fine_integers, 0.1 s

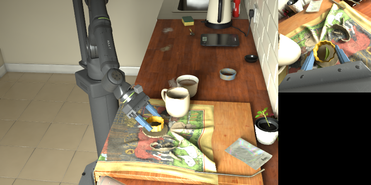R 688 -146 55, 69 32 -64, 42 -91 0, 66. Camera 1564 -779 849, -71 47 -52, 58 81 -6
68820,-14596,5550,-26302,-5854,-12239,6627

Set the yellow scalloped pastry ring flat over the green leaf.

68820,-14595,4954,-26308,-5848,-12236,5659
